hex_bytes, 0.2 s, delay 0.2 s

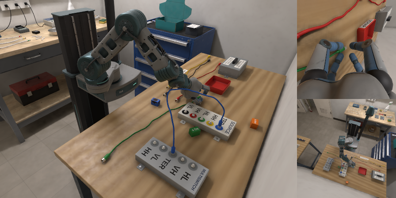R 284 553 822, 61 64 47, 79 -54 -29, 32, tips 0 -25 158, 25 0 157, 0 26 157, -26 0 158. Base. Camera 583, 1 58 81, 100 -2 0

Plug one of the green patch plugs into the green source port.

7ED7F1815800800800D7680083F8007BF8008018007CA7FF84C8007FF800800800
